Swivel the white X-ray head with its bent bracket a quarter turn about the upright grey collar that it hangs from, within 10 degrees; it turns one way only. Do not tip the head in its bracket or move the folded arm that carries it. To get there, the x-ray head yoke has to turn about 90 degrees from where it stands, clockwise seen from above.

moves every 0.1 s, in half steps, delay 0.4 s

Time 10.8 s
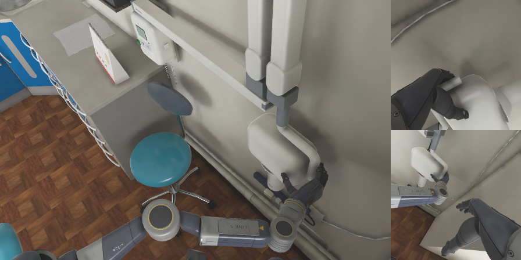C551 R509673285500600500578500563096t515488623i521606624m504606625r487607622l472604602e522666215 L546716370493525596400499493084t516500625i521399625m504404626r487403621l473398604e447685329

L446500517497536496500e415478575
L446500517499538496500t500465498i500519503l500503502
L446500519500538498500
L446500519498538498500
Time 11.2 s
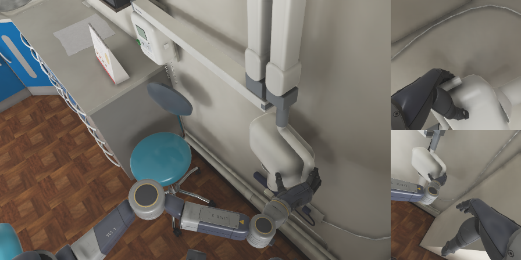C551 R509673284500600500578500563096t515488623i521606624m504606625r487607622l472604602e522666215 L540716368513525596401498514084t516501625i521399625m504404626r487404621l472399604e434681345

L447500521498538498500i499520503r501505501l500501501
L449500521498538498500
L449500523498538498500
L449500523498536498500t501469499i500518503r500505500l499503502
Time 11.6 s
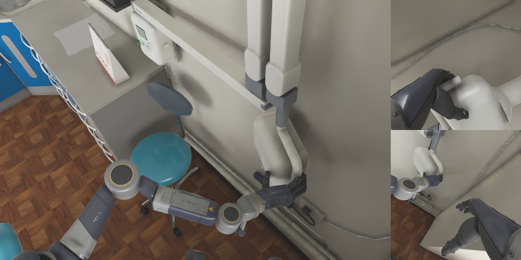C551 R509673285500600500578500563096t515488623i521606624m504606625r487607622l472604602e522666215 L532716368539526589408499540084t516500625i521399625m504404626r487403621l472399604e417677357

L451500524500534498500t500475500i500515503m500507500r500504500
L452500526500532498500t500483501i500511502m500504500r500503500l499502501
L452500528498528498500t500494501i500504501m500502500r500501500l500501500
L453500532498522498500t500501500i500500501m500499500r500499500l501499500
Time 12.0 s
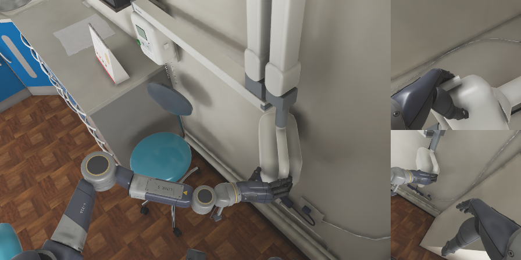C551 R509673285500600500578500563096t515488623i521606624m504606625r487607622l472604602e522667215 L523716370561526575422499563084t516500625i521399625m504403626r487403622l473398604e399678363

L454500538500518498500t500502500i500499500m500498500r500498501l501500500
L457500544500516498500t501503500i500500501
L462500549498512498500l499500500
L464500553498508500500
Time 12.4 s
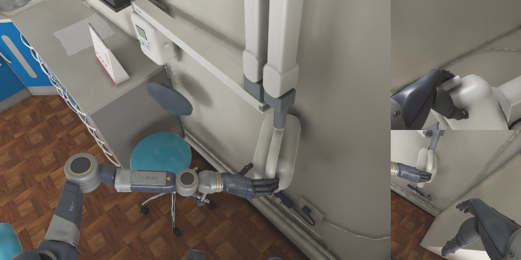C551 R509673285500600500578500563096t515488623i521606624m504606625r487607622l472604602e522667214 L516716372575526561437499578087t515500625i521395624m504401626r487400621l473397603e385683365

L467500558500504500500i499507503
L471500560500502498500i499508503m501504501r501504501l500502501
R497500505 L475500555500500498500i499509503m501505501r501505501
L477500546498500500500i499509503m501506501r501506501
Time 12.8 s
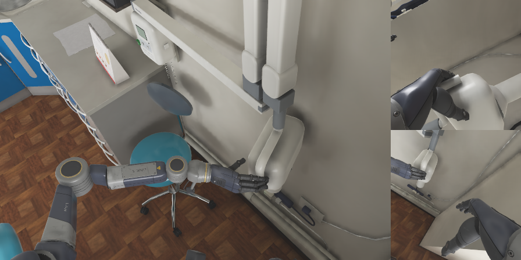C551 R509673284500600500578500563096t515488623i521606624m504606625r487607622l472604602e522667215 L509716376582526551448500585094t516503625i521390623m504397625r487396621l473394601e379686365

L482500536i499509503m500507501r500507501l499501501
L486500527m500507501
L489500520i500508502m500507500r500506501
Ll499499500
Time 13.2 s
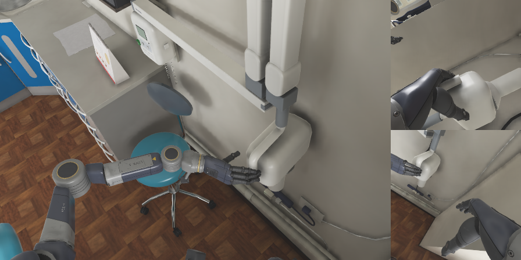C551 R509673285500600500578500563096t515488623i521606624m504606625r487607622l472604602e522667215 L505716384584526547451500587092t516503625i521394624m504397626r488397621l473397603e377688365

Lm501506500l500501500
Li499504501
Lt500504499i499501500m500501500r500499501l500498499
L495500505t499507498m500498500r501497501l499495497
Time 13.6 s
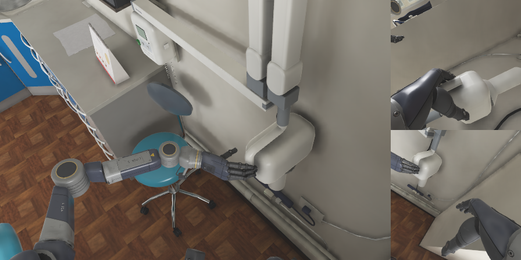C551 R509673285500600500578500563096t515488623i521606624m504606625r487607622l472604602e522667215 L504716386584526547451500587089t516503625i521398625m504400626r487400622l472397603e376688365

L494498499t499508498i500499500m500496500r501495501l499497498
L482494487i500501501m500496501r500496500l499498499
L467488475i500501500m500497500r500497499
R495498497 L450482466i500499500m500498500r499498499
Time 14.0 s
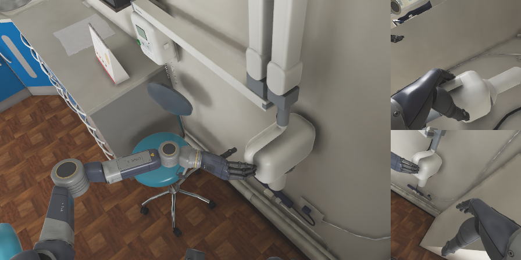C551 R509673285500600500578500563096t515488623i521606624m504606625r487607622l472604602e522667215 L504716386584526548451500587093t516506624i521397625m504399626r488398622l473397603e376688365

L438478460i500497499
L438478460m500499499
L446482467
L462488476
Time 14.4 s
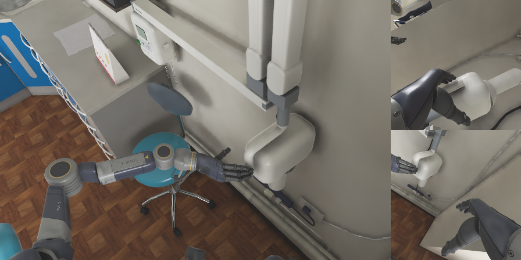C551 R509673285500600500578500563096t515488623i521606624m504606625r487607622l472604602e522667215 L497714382583526548450500587096t515512623i520399626m504395626r488394622l472396602e368685364

L477492486
L490496491
hold
hold
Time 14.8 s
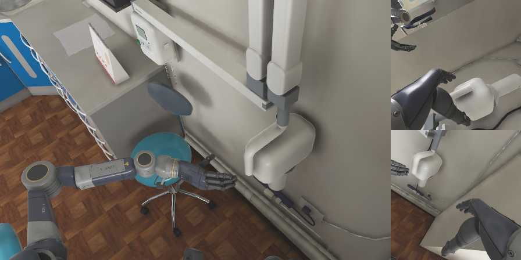C551 R509673285500600500578500563096t515488623i521606624m504606625r487607622l472604602e522667215 L486711375584526548450500587096t515512623i521395625m504394625r487394622l472395602e356682360

hold
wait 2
L502496498
hold
hold
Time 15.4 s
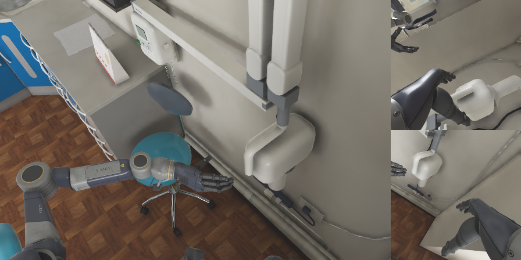C551 R509673285500600500578500563096t515488623i521606624m504606625r487607622l472604602e522667215 L485710374584526548450500587096t515512623i521395624m504394625r487394622l472395602e355682360

hold
hold
hold
hold
hold
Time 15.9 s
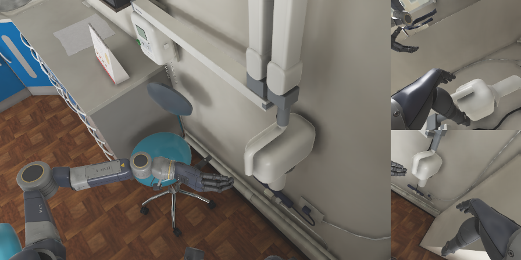C551 R509673285500600500578500563096t515488623i521606624m504606625r487607622l472604602e522667215 L485710374584526548450500587096t515512623i521395624m504394625r487394622l472395602e355681360

hold
hold
hold
hold
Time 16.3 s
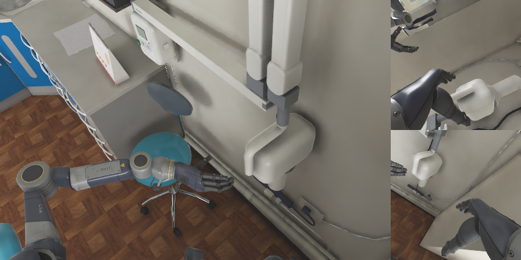C551 R509673285500600500578500563096t515488623i521606624m504606625r487607622l472604602e522667215 L485710374584526548450500587096t515512623i521395624m504394625r487394622l472395602e355681360

hold
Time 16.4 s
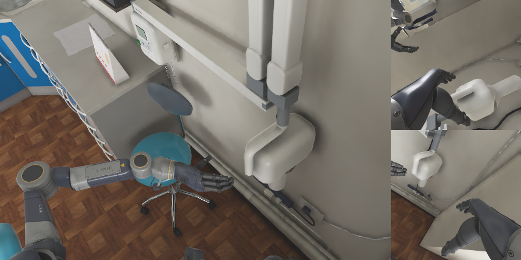C551 R509673285500600500578500563096t515488623i521606624m504606625r487607622l472604602e522667215 L485710374584526548450500587096t515512623i521395624m504394625r487394622l472395602e355681360

hold
hold
hold
hold
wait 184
done
